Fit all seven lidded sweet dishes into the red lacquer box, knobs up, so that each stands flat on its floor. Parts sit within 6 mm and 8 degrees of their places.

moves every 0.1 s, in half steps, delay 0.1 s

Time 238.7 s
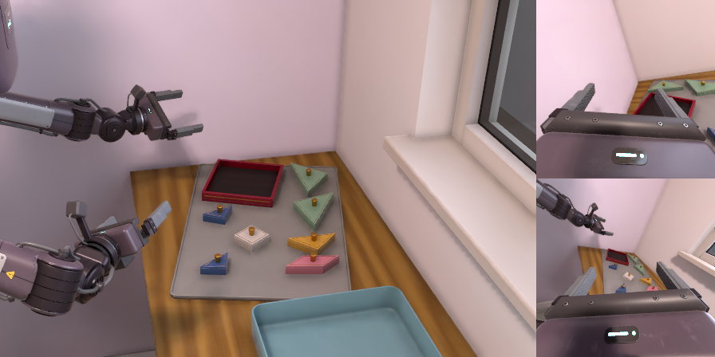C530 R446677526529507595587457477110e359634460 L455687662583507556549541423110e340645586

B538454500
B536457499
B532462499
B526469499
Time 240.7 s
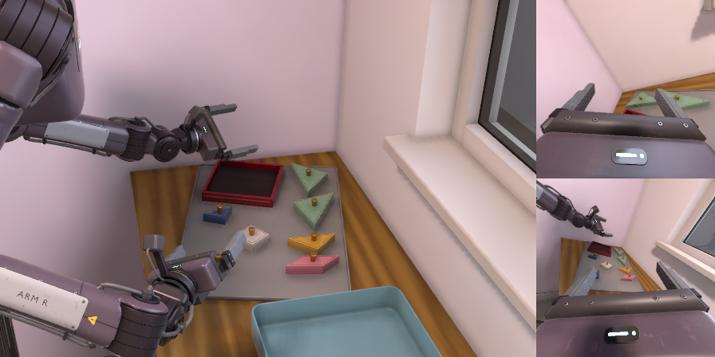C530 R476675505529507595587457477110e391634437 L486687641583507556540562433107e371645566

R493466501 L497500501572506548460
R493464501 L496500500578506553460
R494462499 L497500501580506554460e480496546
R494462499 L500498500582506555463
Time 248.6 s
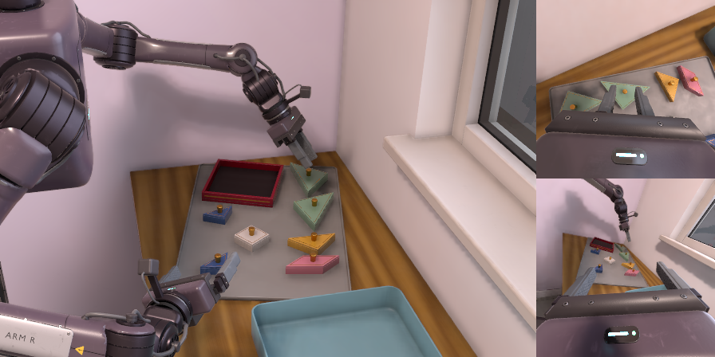C530 R474688504529507595587457477110e383658438 L526708633557580481469500405033e412639642

R499538497e502542501 L496538498e501542498
R497538496e503540499 L498538499e503540499
R498538499e503540499 L498536499e503540499
R498540499e503542499 L499536497e503540499
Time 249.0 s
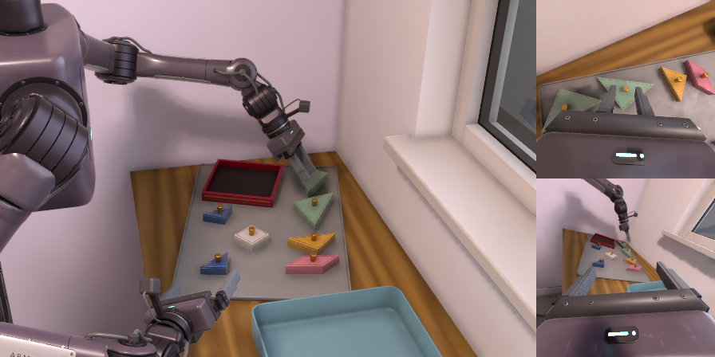C530 R474697504529507595587457477110e383667438 L525716633557580481469499405033e412648642

R498536499e500542500 L499534497e503540499
R498526499e499538502 L498524499e502536501
R498514499e499524502 L498512499e502522501
hold
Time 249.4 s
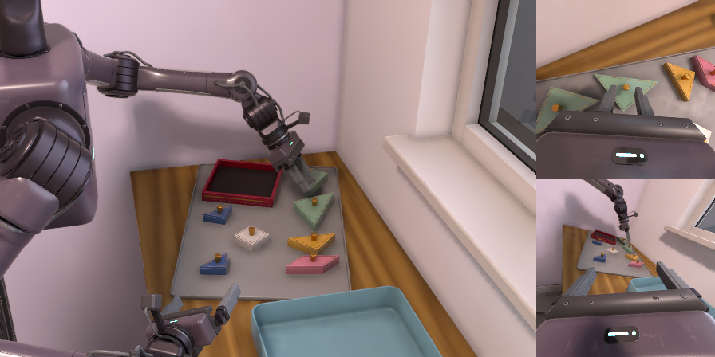C530 R474704504529507595587457477110e382677438 L526723633557580481469499405033e412657642

hold
hold
R499500497
L498500499
L499502497
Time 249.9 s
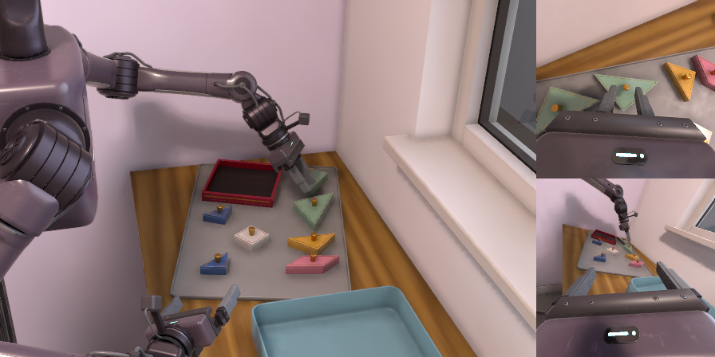C530 R474704504529507595587457477110e382677438 L526723633557580481469499405033e412657642

L502508496
L507520495
L515536492503500499500
L518540492
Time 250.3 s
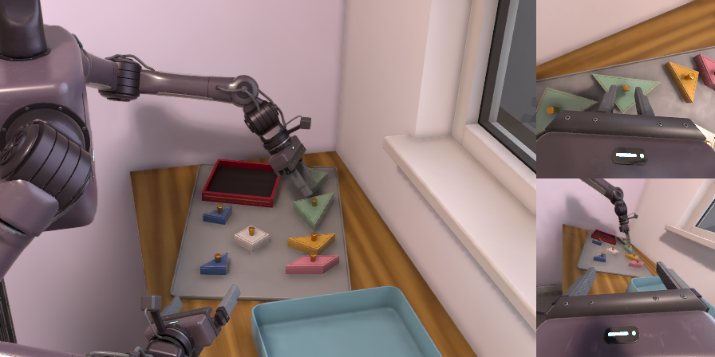C530 R474704504529507595587457477110e382677438 L527727633557580481469500405033e413658641

L514530491
L507514495
hold
L498500499
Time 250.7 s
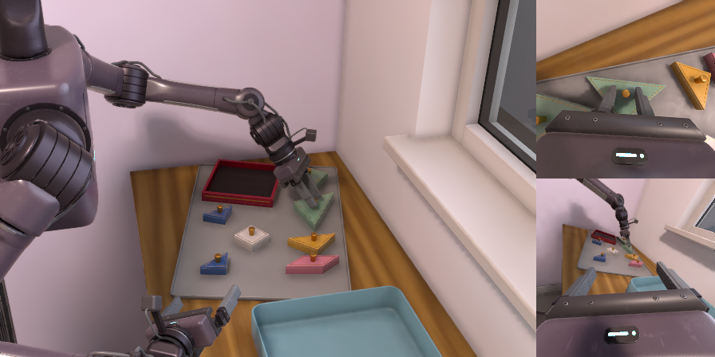C530 R474704504529507595587457477110e382677438 L530733631557580482469501405033e417661638

L498500499500500500467
R498500499
hold
L498498499
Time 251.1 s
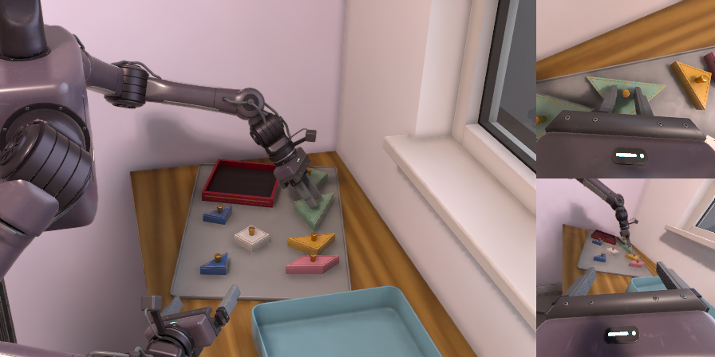C530 R474704504529507595587457477110e382677438 L530733631557580482469500405023e417661638

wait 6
L497498501
hold
hold
hold
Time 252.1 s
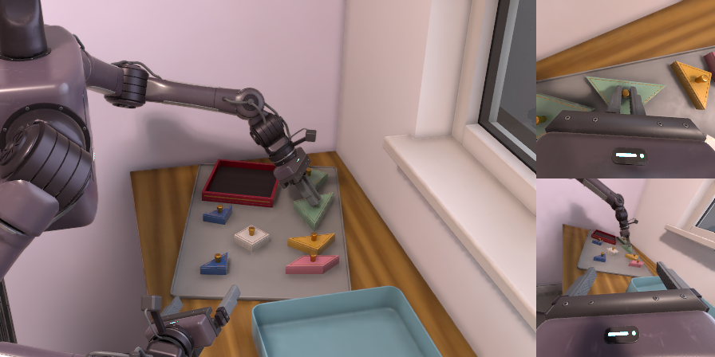C530 R474704504529507595587457477110e382677438 L530733632557580482469500405014e417661638

L498484499
L498468499
L497440501
L494420503500496500500
